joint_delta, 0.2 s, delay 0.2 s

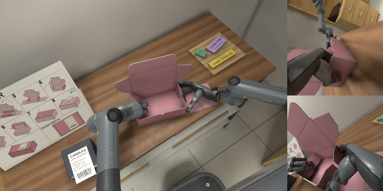R joints 7 44 -39 94 128 -15 -8, 499 -72 36, 2 96 -28, 99 -6 -11, 96, tips 14 -23 118, 31 126 113, 6 120 122, -12 39 105. L joints 7 28 -17 98 78 -62 -101, 532 118 46, 49 -30 -82, 24 95 -20, 28, tips 16 -23 124, 26 -70 124, 6 -65 123, -13 -41 60. Torso joints 762. Base. Camera 158 201 858, 46 -15 -88, -43 -90 -7

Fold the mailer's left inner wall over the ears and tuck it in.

R498490502491501496497500t501515506i500498502m500487504r500499501 L502497498498502500500492t500498500i500496501m500496501r500499500 B500500500
